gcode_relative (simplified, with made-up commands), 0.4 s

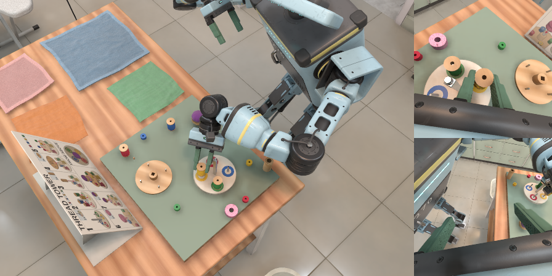R 326 -61 274, -21 74 -64, 83 48 28, 110. L 595 278 99, 45 51 -73, 76 -66 0, 28. Base. Camera 816 772 1202, -22 -46 -86, -90 43 0

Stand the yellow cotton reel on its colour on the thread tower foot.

T2 G91 G1 X0.0 Y0.0 Z-10.1 A0.0 B0.0 C0.0 S19.2
